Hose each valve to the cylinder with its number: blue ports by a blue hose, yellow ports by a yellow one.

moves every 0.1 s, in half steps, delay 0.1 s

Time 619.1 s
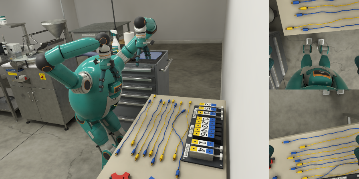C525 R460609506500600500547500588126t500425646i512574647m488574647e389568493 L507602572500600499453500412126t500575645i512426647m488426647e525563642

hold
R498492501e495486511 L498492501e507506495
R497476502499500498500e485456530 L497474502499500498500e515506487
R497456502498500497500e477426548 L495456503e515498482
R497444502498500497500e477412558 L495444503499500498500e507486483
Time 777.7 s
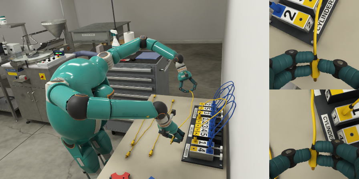C525 R536660451531588537584493446005t500488629i512509630m488510630e449588411 L580661565527586456404525489005t500513628i512492630m488490631e509585631

R506476511534512466500e446526465 L503474507453468483500
R507482512534514466500e452534469 L503480507454468485500
R508488514532516465500 L505484507454468485500
R508492516532516466500 L503490503454468485500
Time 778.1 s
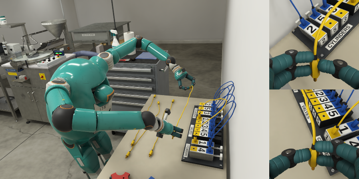C525 R538655454555565552575488435005t500488629i512509630m488510630e437594403 L581655566549563440413526458005t500513628i512492630m488490631e500586642

R509492518532516466500 L504490505453468483500
R510500522531518469500 L503494503454470485500
R519504533529522474500 L504500499456474486500
R528506547526526478500 L505502485460478485500
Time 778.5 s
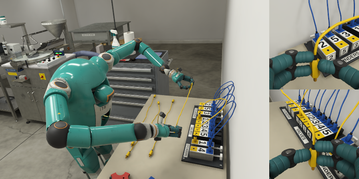C525 R540652459575537555563488423005t500488629i512509630m488510630e430608400 L583653566569535436429515431005t500513628i512492631m488490631e496592647

R542508565517526483500 L508510465472482487500
R554512580508524488500e586490542 L511518449486484490500
R560510584504524492500e598488555 L510520443493488492500
R558514585502524495500e597498566 L510518443495490493500
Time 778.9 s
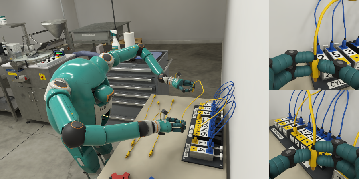C525 R550654474587522544546491412005t500488629i512509630m488510630e440613405 L584655558579517441439508421005t500513628i512492631m488490631e501601644

R555514584502524495500 L511518451495490493500
R556514581502524493500 L516518458495490493500
R558518568501526491500 L521520466495492493500
R555520550503526490500 L522518473495494493500
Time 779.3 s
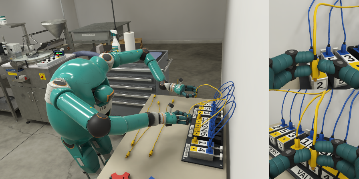C525 R563657491594517528530491405005t500488629i512509630m488510630e460616421 L588658547584511446445507417005t500513628i512492631m488490631e509609635

R547520534503524490500 L518514480498496494500
R537520520501520491500 L514510486499496496500
R522510509 L508504493
hold
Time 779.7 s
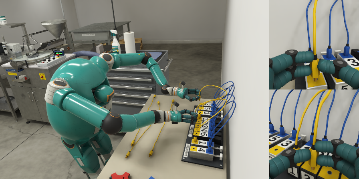C525 R573661498599510513514491401005t500488629i512509630m488510630e469625437 L591661544586507449449508415005t500513628i512492631m488490631e512615629

R500500500500502500500
L499500498
hold
hold
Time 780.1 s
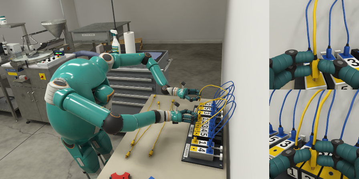C525 R573661498599510512512491401005t500488629i512509630m488510630e470626439 L592661543586507449449508415005t500513628i512492631m488490631e512616628

hold
R499498498 L500498500
L503496501e501492497
R502498499 Le503492497
hold
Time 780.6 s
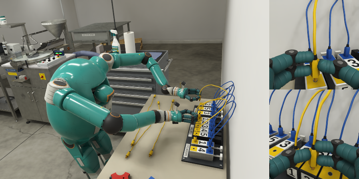C525 R573660497599510512512491401005t500488629i512509630m488510630e469626438 L592660544586507449449508415005t500513628i512492631m488490631e512615628

hold
hold
R503500503 L503506497499500498500
R508504505500498500500 L507514495
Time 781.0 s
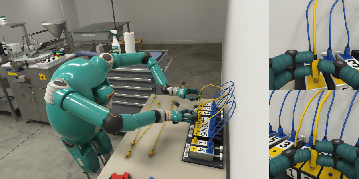C525 R574660497599510512513491401005t500488629i512509630m488510630e470626438 L592660544586507449449508415005t500513628i512492631m488490631e512614628

R513508506 L509516495
R513510501 L511512494
R510510503e505502513 L509510495
R507508502e504500511 L507508497
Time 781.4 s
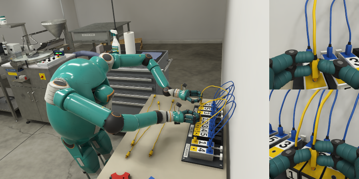C525 R576662498599510513513491401005t500488629i512509630m488510630e470627441 L594663542586506449449508415005t500513628i512492631m488490631e513617626

R507506502e503502507 L505506496
R504508500e502506506 L503508497
R503508501e501506504 L503508497
R502506499e500504504 L502506499
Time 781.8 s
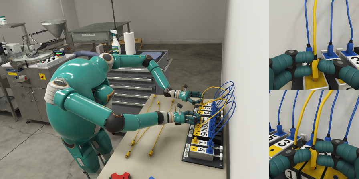C525 R577664499599510513513491401005t500488629i512509630m488510630e471628442 L595665542586506449449508415005t500513628i512492631m488490631e514619624

R500508500e500506504 L500508500
R500510500e499506503 L500510500t500479484i500519487m500520487
Re501506502
hold
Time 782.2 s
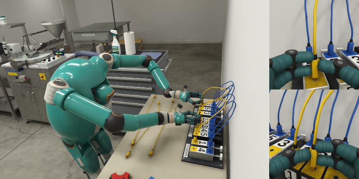C525 R578664499599509512513491401005t500488629i512509630m488510630e471628443 L595666542586506449449508415005t500513628i512492631m488490631e514619624

hold
R500504500
R499496498
R497492499
R497486499
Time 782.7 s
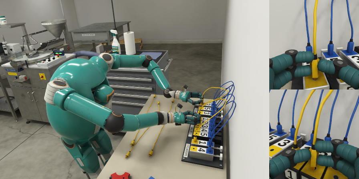C525 R577664499599510512513491401005t500488629i512509630m488510631e471628443 L595666542586506449449508415005t500513628i512492631m488490631e514620624

L500506500
R500496500
hold
hold
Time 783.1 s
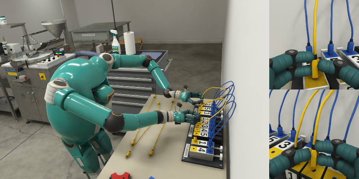C525 R577662499599510513513491401005t500488629i512509630m488510631e471627442 L595666541586506449449508415005t500513629i512492631m488490631e514620624

R502504499
R502506499501500497500
R504508499
R504508500
R504508500
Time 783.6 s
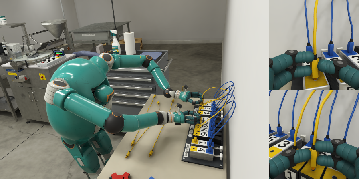C525 R577663498599509513513491401005t500488629i512509630m488510631e470628442 L595666541586506449449508415005t500513629i512492631m488490631e514620624

R502508499
R502508499
R500510500
R500508500
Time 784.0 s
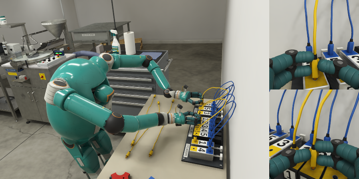C525 R578664498599508513513491401005t500488629i512509630m488510631e471629443 L595666541586506449449508415005t500513629i512492631m488490631e514619624

hold
hold
R500512500 L500512500
R500516500 L500516500
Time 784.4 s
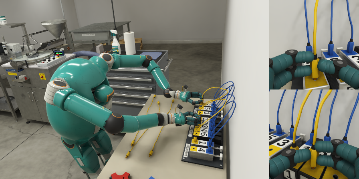C525 R578665498599508513513491401005t500488629i512509630m488510631e470630443 L595666541586506449449508415005t500513629i512492631m488490631e514620624

R500520500 L500522500
R500520500 L500524500
R500524500 L500528500
R500528500 L500532500
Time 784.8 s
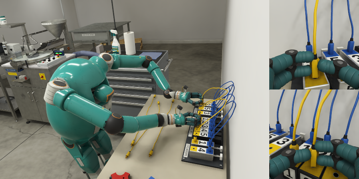C525 R578666498599508512513491401005t500488629i512509631m488510631e470631444 L595667541586505449449508414005t500513628i512492631m488490631e514621623

R500532500 L500536500
R500534500e502508506 L498540501
Re501504504
R500528500500500504500
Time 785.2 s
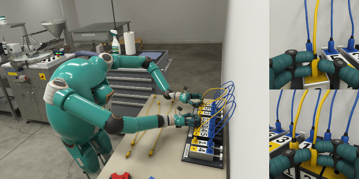C525 R578667498599507512513491401005t500488629i512509631m488510631e470632445 L595668542586504449449508414005t500513628i512492631m488490631e514622622

R500522500 L499526498
R500516500 L499520498
R500510500 L499514498
R500504500 L499508498
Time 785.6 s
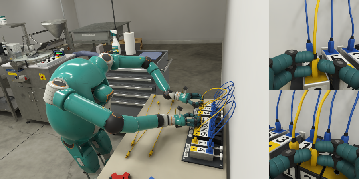C525 R578667498599508512513491401005t500488629i512509631m488510631e471631445 L595668542586505449449508414005t500513628i512491631m488490631e514622623

hold
hold
Rt500522484 Lt500479485i500519487m500520488
Rt500516489i500488491m500486491 L499508498t500485490i500512491m500514492
Rt500503497i500500497m500499497 Lt500497497i500500497m500501497
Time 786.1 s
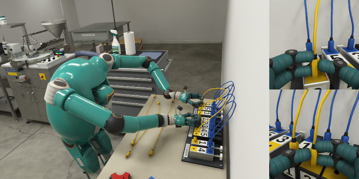C525 R578667498599509512513491401005t500488629i512509631m488510631e471631444 L595668542586506449449508414005t500513629i512492631m488490631e514621623

R500504500t500493501i500509499m500508499 Lt500506501i500490500m500492500
Rt500491502i500511500m500509500 Lt500508501i500489500m500491500
Rt500490502i500511501m500510501 Lt500509502i500489500m500491500
Rt500495500i500505501m500505501 Lt500505501i500494500m500495500
Rt500499499i500501500m500501500 Lt500501500i500499500m500498500
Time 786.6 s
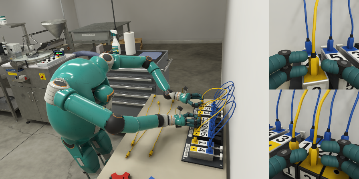C525 R578667498599509512513491401021t500480631i512518630m488518630e470631444 L595669541586506449449508415020t500519629i512482631m488482630e514622623

R496504500t500501499i500499500 L499504503
R482502498 L488502509m500501500
R466496496499500503500 L474498516503500501500
R445482491499498509500 L458486524505502507500
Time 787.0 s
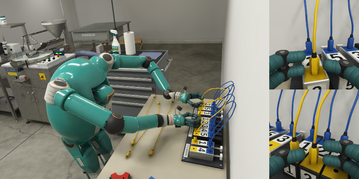C525 R576667498599509512513491401023t500479630i512520630m488519631e470630443 L594668542586506449449508415023t500521629i512481631m488480630e513621624

R431470481499494515500e478450429 L448476532509504514500e482442549
R426472455502480510500e453452404 L449470541519516512500e472422557
R425484432504466500500e420472389 L456472547531528508500
R424490417501458497500 L461476549537534507500
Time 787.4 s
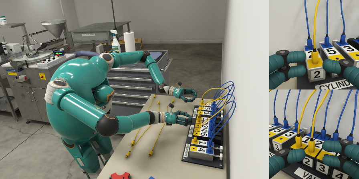C525 R562661493597516519520492402023t500479630i512519630m488519631e464622427 L584664549582516445444511418023t500521629i512481631m488481630e509610634

R422488418496456500500 L462480546540538509500
R421490421486460508500 L463486544540538509500
R422494423476464515500 L465488543540536510500
R424494428471466526500 L467492538541534512500
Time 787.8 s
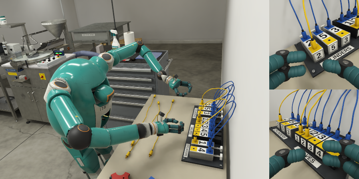C525 R545658477587518546548489413023t500479630i512519630m488519631e441617406 L575659559564537433424528442023t500521629i512481631m488481630e498595646

R424496435467470536500 L466498534542532514500
R432498444464472541500 L466504530542530516500
R439502452465472543500 L467504527543530518500
R447510460465470543500 L469512526544528520500
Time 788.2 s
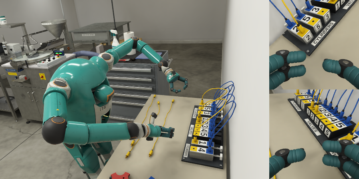C525 R530658464570544556567484428023t500479630i512519630m488519631e427601399 L568658567546560435411534469023t500521629i512481631m488481630e492588650

R452512464463468544500 L470514522546528519500e519484482
R458514473462468540500 L470518518546526519500
R463516482458470537500 L473520514546524519500
R467520491455474534500 L475524514546524519500
